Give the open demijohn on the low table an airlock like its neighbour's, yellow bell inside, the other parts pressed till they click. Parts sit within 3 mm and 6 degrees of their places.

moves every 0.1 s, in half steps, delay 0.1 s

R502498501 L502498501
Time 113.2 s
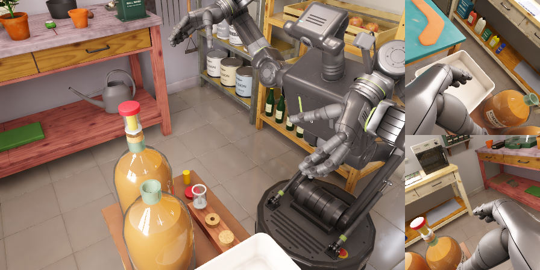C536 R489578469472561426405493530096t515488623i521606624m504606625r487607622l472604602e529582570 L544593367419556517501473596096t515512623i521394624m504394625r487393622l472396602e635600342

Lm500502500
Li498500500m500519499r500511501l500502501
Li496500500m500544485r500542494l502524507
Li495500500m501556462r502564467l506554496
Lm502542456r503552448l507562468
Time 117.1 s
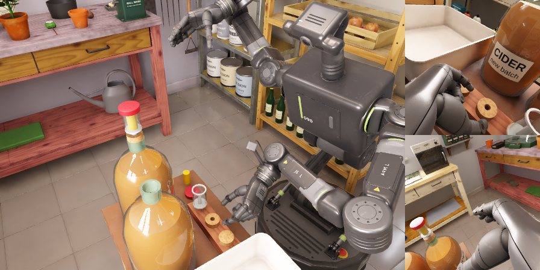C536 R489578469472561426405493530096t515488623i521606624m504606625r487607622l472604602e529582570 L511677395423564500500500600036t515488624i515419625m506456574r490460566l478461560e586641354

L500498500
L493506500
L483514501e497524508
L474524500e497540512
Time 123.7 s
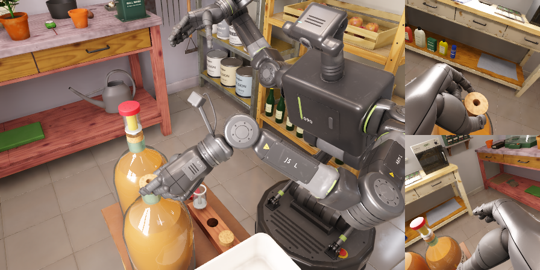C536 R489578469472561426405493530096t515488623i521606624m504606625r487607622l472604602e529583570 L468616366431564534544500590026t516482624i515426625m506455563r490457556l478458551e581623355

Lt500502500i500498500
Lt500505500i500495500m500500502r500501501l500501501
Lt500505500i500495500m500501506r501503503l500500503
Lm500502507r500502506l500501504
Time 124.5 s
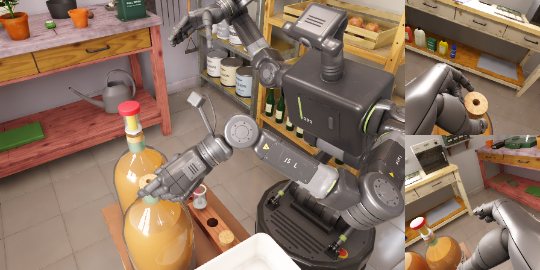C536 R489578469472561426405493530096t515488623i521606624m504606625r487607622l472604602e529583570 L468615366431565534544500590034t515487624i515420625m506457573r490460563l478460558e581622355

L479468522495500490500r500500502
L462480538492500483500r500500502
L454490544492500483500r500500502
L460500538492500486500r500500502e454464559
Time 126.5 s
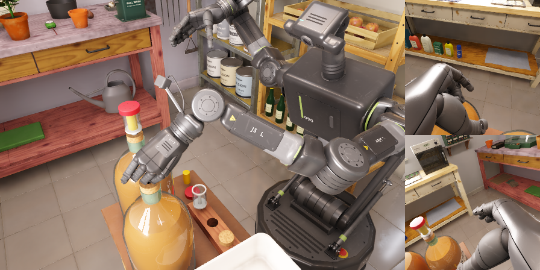C536 R489578470472561426405493530096t515488623i521606624m504606625r487607622l472604602e528582570 L458616376443578525544503590036t515488624i515418625m506456574r490460567l479461560e567613370

L500480500l498499501
L512458507r500499499
L529442518l501500500e513474491
L557468538504502505500r499500500l502501499e530494467
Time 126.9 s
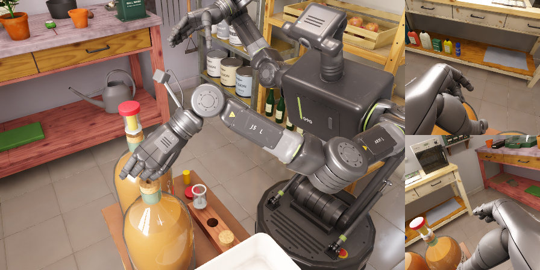C536 R489578470472561426405493531096t515488623i521606624m504606625r487607622l472604602e529582570 L461608378441576528544501590036t515488624i515418625m506456574r491459565l477460561e568609369

L576508552505506508500
L583542552506508509500
L581558548506510509500
L575570542507510507500e550564454
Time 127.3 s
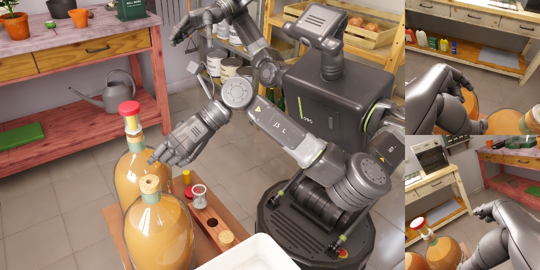C536 R489578469472561426405493530096t515488623i521606624m504606625r487607622l472604602e529582570 L477617389438571534549500587036t515488624i515418625m506456574r490460566l479461560e578618358

L571578537507510507500
L566586530506512509500
L561594524506512509500
L557596519508510510500e561578474
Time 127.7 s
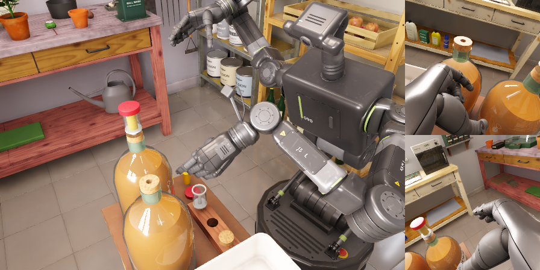C536 R489578470472560426405493530096t515488623i521606624m504606625r487607622l472604602e529582570 L489633395437566541554500584036t515488624i515418625m506456574r490460566l479461560e589634350

L552596518506510509500e564574481
L549598519506510509500e564576488
L544598520506510509500e563576497
L529596521506510509500e554572503
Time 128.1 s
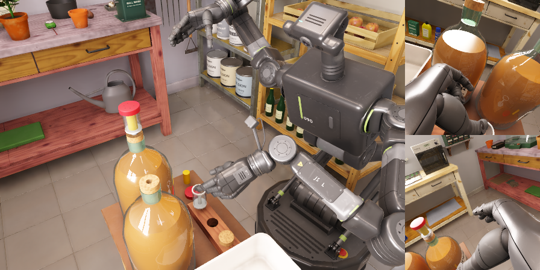C536 R489578470472561426405493530096t515488623i521606624m504606625r487607622l472604602e529583570 L500656400436558549561500580036t515488624i515418625m506456574r490460566l479461560e603650348

L516584520505510508500e541562509
L507566516504506505500e523546512
L498542511502504504500
L497518505
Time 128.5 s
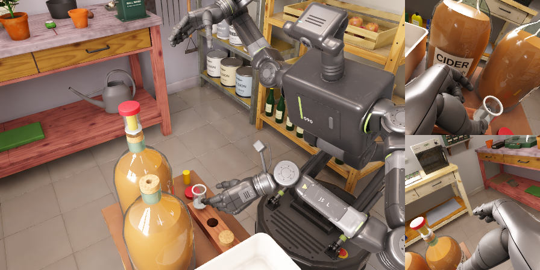C536 R489578469472561426405493530096t515488623i521606624m504606625r487607622l472604602e529583570 L501667403436555553564500577036t515488624i515418625m506456574r490460566l479461560e609660350

hold
L502500501
hold
hold
L494502506
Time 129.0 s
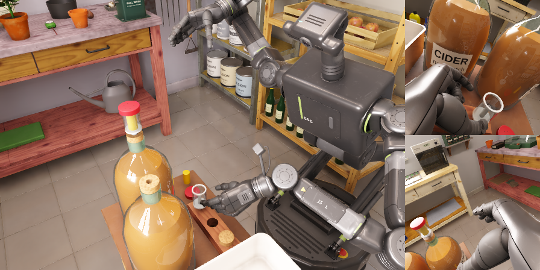C536 R489578469472561426405493530096t515488623i521606624m504606625r487607622l472604602e529583570 L500669404436555554564500577036t515488624i515418625m506456574r490460566l479461560e609660350

L484508514502500501500
L475518522
L469522528
L472520525e467512522
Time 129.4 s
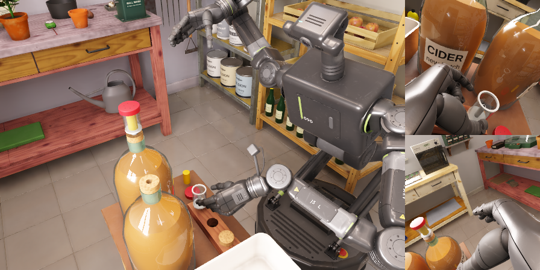C536 R489578469472561426405493530096t515488623i521606624m504606625r487607622l472604602e529583570 L495672408436554554564500577036t515488624i515418625m506456574r490460566l479461560e603664354

L481514519
L492506509
L498502503
hold
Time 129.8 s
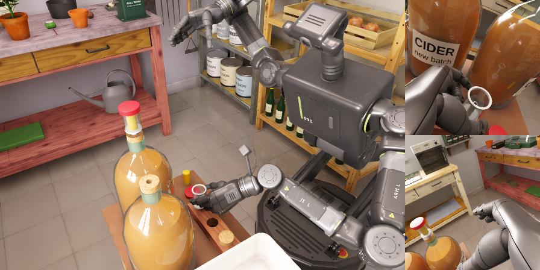C536 R489578469472561426405493530096t515488623i521606624m504606625r487607622l472604602e529582570 L492674410436554554564500577036t515488624i515418625m506456574r490460566l479461560e600665356

hold
Lt500497500i500503500
Lt500495500i500505500
L503498499i500505500
Lt499496500i500505500
Lt499496500i500505500
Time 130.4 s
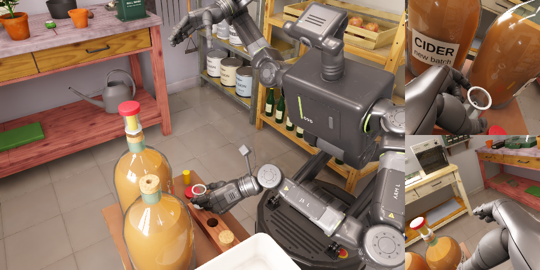C536 R489578469472561426405493530096t515488623i521606624m504606625r487607622l472604602e529582570 L492674410436554554564500577030t515484624i515423625m506456574r490460566l479461560e600665356

Lt500496500i500505500
Lt500496500i500505500
hold
Lt501488498i502513498m500500498r500500498l500499498
Lt502479495i503521494m500500497r500500497l501500497
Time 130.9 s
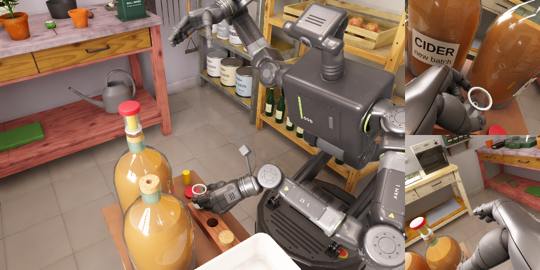C536 R489578469472561426405493530096t515488623i521606624m504606625r487607622l472604602e529582570 L492674410436554554564500577025t515481625i515427626m506456574r490460565l478461559e600665356

L503496499t502476494i503524493m500500497l501499497
L503484499t502474493i503525492m500500497r500500497l501499497
L501472498i503524493m500500497r500500497
L502464501m500500497l500500498
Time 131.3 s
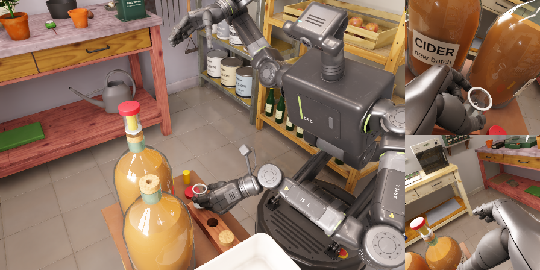C536 R489578469472561426405493530096t515488623i521606624m504606625r487607622l472604602e529582570 L492673410436554554564500577023t515480624i515428625m506456570r490460562l479460556e600664356

L502460501m500500497r500500497l500500498
L502450501e484470492
L501440498m500500497r500499497l500499498
L500422496
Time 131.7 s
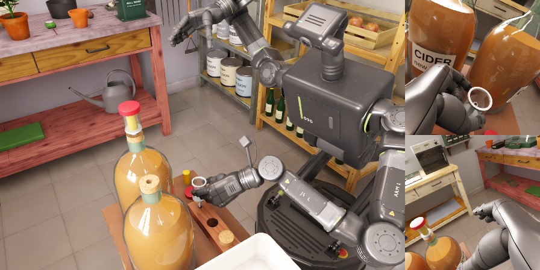C536 R489578469472561426405493530096t515488623i521606624m504606625r487607622l472604602e529582570 L492662410436554554564500577023t515480624i516428625m506456566r490460559l478460553e597658354

L496406491500498500500m500500497r500499498l500499498e474446489
L493394481500494500500e471434489
L489394472500492500500e472434492
L483396463500492500500m500499499r500499499l500499499e475436494
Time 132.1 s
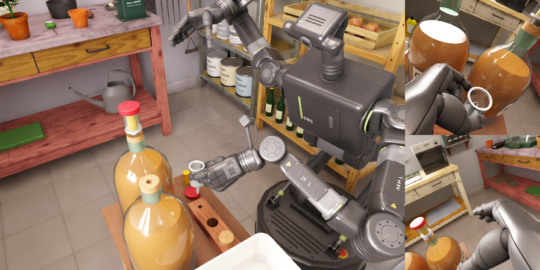C536 R489578470472561426405493530096t515488623i521606624m504606625r487607622l472604602e529582570 L490641406434554552562500579023t515480624i516428625m506456564r490459557l478459552e591646352

L479400458500492500500e479438496
L478402456500492500500e479438499
L479402451500490500500e480438502
L479402451500490500500e481440504
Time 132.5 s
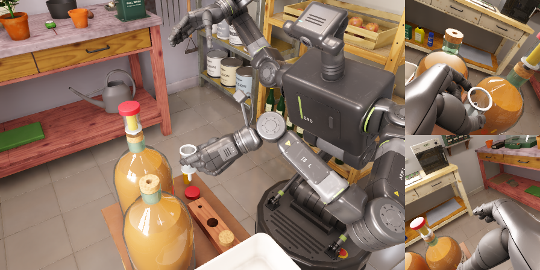C536 R489578469472561426405493530096t515488623i521606624m504606625r487607622l472604602e529583570 L486623398431555548557500582023t515480624i516428625m506455563r490458556l478458551e587633351

L478402453499490502500e480440509
L474406451499490502500e481440512
L473410445500490500500e482442514
L471416437500490500500e482446517
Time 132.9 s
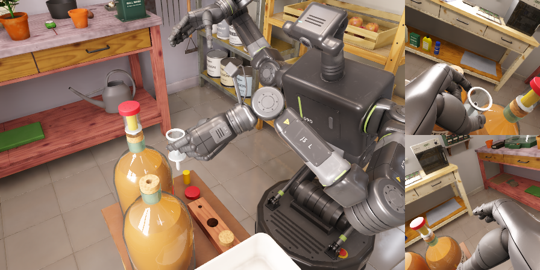C536 R489578469472561426405493531096t515488623i521606624m504606625r487607622l472604602e529583570 L480603388428555543551500586023t515480624i516428625m506455563r490458556l478458551e583619354

L468428430499490502500e484452518
L465448428499492502500
L465470428502492501500
L472490443502492501500
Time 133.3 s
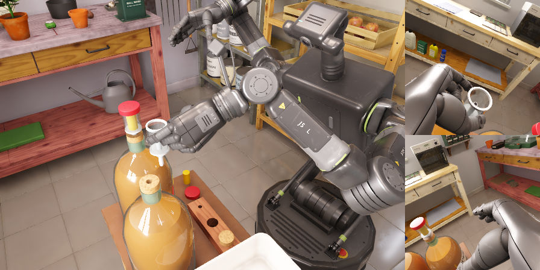C536 R489578469472561426405493531096t515488623i521606624m504606625r487607622l472604602e529582570 L472590373426555539546500589023t515480624i516428625m506455563r490458556l478458551e580611358

L484500462
L494502482
hold
hold
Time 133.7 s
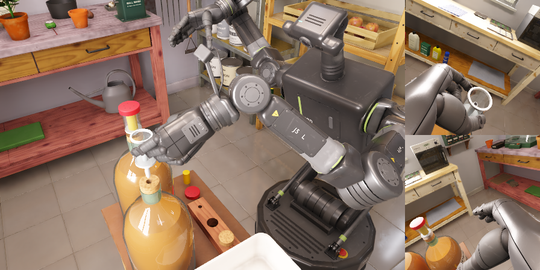C536 R489578469472561426405493530096t515488623i521606624m504606625r487607622l472604602e529582570 L468591366425554537544499590023t515480624i516428625m506455563r490458556l478458551e579611358

hold
L503504499t503475493r499499500
L503510499501500498500
L503512499
